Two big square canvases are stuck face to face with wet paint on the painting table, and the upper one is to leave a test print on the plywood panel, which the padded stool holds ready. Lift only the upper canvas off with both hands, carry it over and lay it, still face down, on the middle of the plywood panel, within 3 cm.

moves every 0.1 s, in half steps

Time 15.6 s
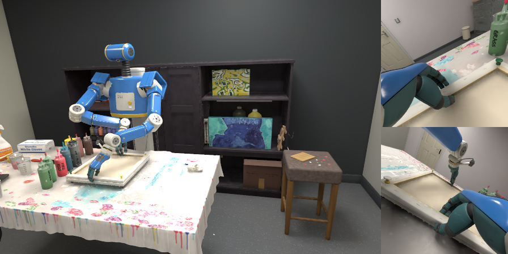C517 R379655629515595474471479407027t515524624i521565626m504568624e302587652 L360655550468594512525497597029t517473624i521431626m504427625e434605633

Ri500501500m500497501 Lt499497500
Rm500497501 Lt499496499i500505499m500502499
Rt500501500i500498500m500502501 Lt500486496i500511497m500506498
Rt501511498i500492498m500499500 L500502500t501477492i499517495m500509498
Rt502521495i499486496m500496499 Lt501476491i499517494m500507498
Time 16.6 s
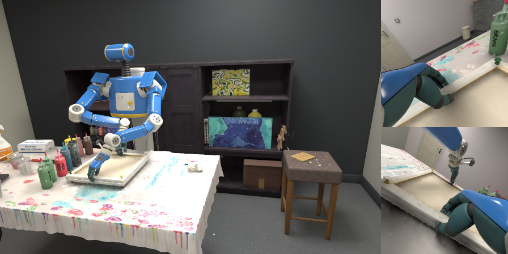C517 R379655629515596475471479406022t515528624i520565625m504566624e302587652 L360655550468594512525496597022t516470624i521433625m504432624e434605633

R500476504 L499472502499502502500t501483495i500514497m500504499
R500464504 L499460502t501481494i500514496m500504499
R499454506e495474491 L499448502t502478492i500516495m500504498
R499450506 L499442502t502475490i499517494m500505498
R500448504 L500444500
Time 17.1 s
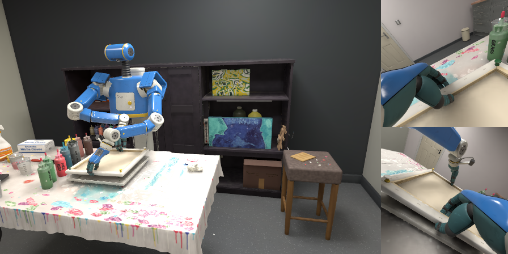C517 R379648629515596474471480406022t515528624i520565625m504566624e301583651 L360647550468594512526497597022t516470624i521434625m504433624e436603632

R501450503 L498448499t502475491
R499454502 L498450499
R498458504e497474492 L498452499
R498462504 L498456499
R500466504 L498462499
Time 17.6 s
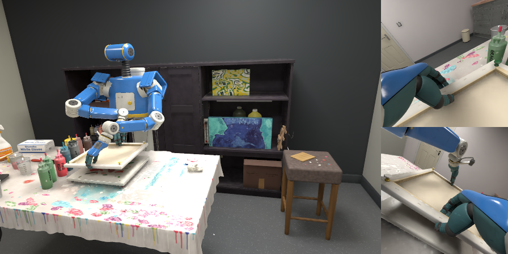C517 R379637629515596475471480406022t515528624i520565625m504566624e300578649 L360636550468594512526497597022t516470624i520434625m504433624e437600630

R500474504 L500470500
hold
hold
hold
R500496504
B500501504
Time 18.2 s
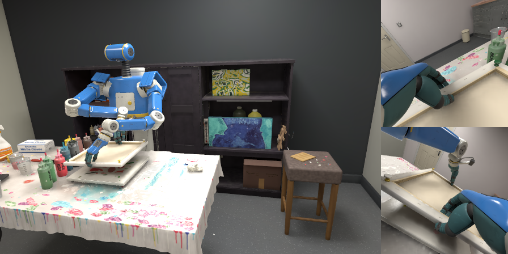C517 R379635629515596475471480406022t515528624i520565625m504566624e299576649 L360634550468594512526497596022t516470624i520434625m504433624e438599629

B501503510
B502505518
B503508525
R504498502 B503510533
L504494500 B503512540
